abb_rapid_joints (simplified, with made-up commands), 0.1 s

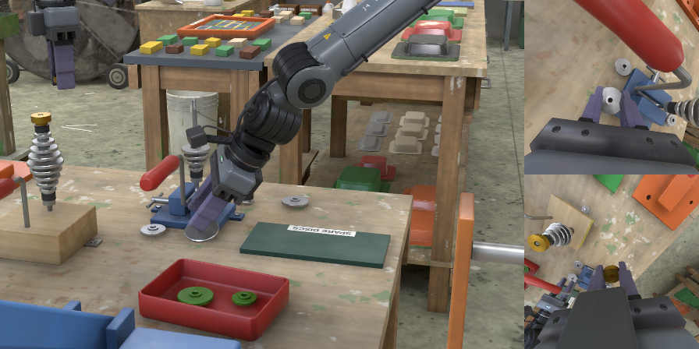R joints 102 62 -125 127 -67 -9 -161, 346 -303 232, 0 0 -100, -73 -68 0, 27. L joints 62 19 -113 78 -25 3 -101, 416 -44 45, -4 -58 -81, -90 -34 29, 32. Torso joints 628. Base. Camera 1508 345 513, -91 -24 -33, -25 97 0
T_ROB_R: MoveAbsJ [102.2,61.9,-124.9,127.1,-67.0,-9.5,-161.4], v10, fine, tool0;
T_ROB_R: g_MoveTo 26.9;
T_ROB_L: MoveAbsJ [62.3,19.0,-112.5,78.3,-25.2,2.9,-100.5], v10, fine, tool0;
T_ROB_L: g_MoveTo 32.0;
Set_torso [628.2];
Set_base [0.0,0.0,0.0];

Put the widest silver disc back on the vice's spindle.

T_ROB_R: g_MoveTo 0.0;
T_ROB_L: MoveAbsJ [61.4,18.1,-112.8,76.9,-24.6,3.1,-101.0], v60, fine, tool0;
T_ROB_L: g_MoveTo 26.0;
Set_base [0.1,0.0,0.0];
